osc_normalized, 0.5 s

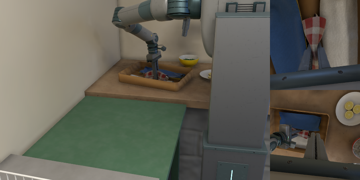R 614 252 326, 16 13 -98, -30 -94 -17, 2. L 601 428 40, -3 -12 -99, -96 28 0, 14. Base. Camera -1120 151 694, 89 22 -39, 23 -97 -4

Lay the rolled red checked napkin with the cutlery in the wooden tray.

[0.000, 0.000, 0.000, 0.000, 0.000, 0.000, 0.91, 0.000, 0.002, 0.008, -0.004, 0.003, 0.001, 0.65, 0.000, 0.000, 0.000]
